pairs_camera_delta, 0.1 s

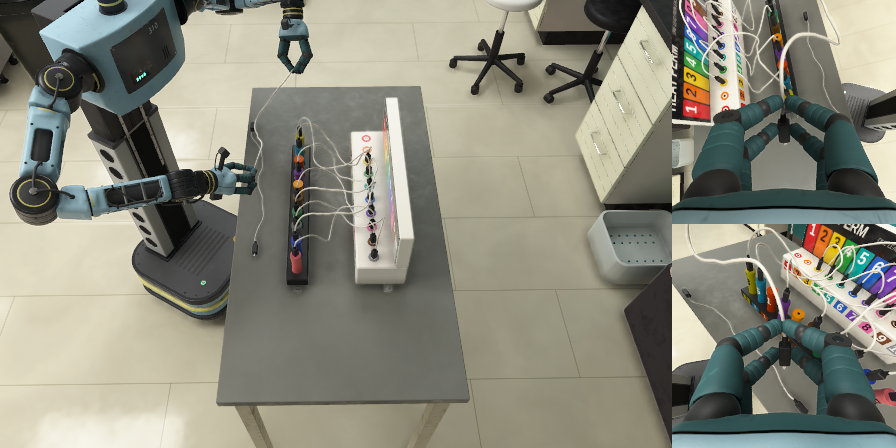R -231 -128 1438, 62 -16 77, 73 47 -49, 0, tips 19 -7 129, 19 5 128, -19 13 131, -19 -12 131. L -120 -461 1573, 3 97 22, -97 -3 24, 0, tips 18 8 130, 19 -8 129, -19 -12 131, -19 13 131. Base. Camera 1306, 0 -58 -82

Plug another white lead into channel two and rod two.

R: position x=+3 y=-16 z=-2 rotation rx=+7.9 ry=+7.6 rz=+4.7 thumb thumb_x=+0 thumb_y=+13 thumb_z=-6 index index_x=+0 index_y=-18 index_z=-11 middle middle_x=+0 middle_y=-29 middle_z=-16 ring ring_x=+0 ring_y=+27 ring_z=-15 | L: position x=+25 y=-2 z=-3 rotation rx=-5.5 ry=-1.4 rz=-4.5 grip=-1 thumb thumb_x=+0 thumb_y=-11 thumb_z=-6 index index_x=+0 index_y=+16 index_z=-9 middle middle_x=+0 middle_y=+25 middle_z=-13 ring ring_x=+0 ring_y=-24 ring_z=-12 | base forward=+0 left=+0 turn_left=+0.0
